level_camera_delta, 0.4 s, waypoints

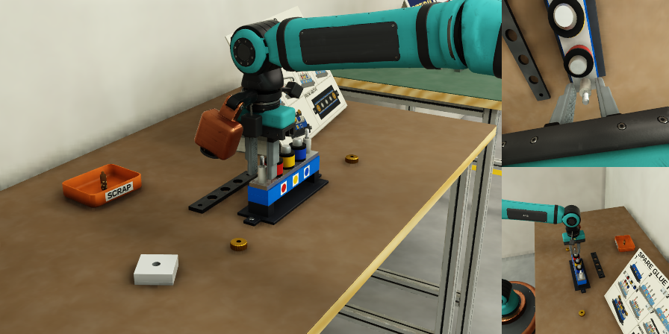R 15 482 1137, 0 100 0, 85 0 -53, 30. Camera 573, 0 39 92, 100 1 0

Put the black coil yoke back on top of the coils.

R496451506500500500500
